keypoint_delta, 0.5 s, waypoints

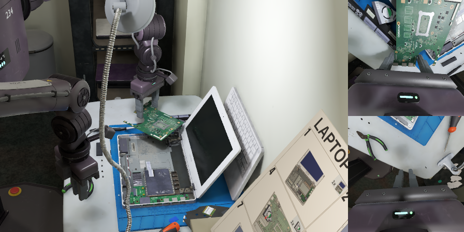R -195 798 769, 0 100 0, 68 0 -73, 14. L -53 843 1186, 0 100 0, -60 0 -80, 64. Base. Camera 916, 2 59 81, 100 -4 0

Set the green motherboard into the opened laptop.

R500500500 L527498439477499539521500459 B500500500
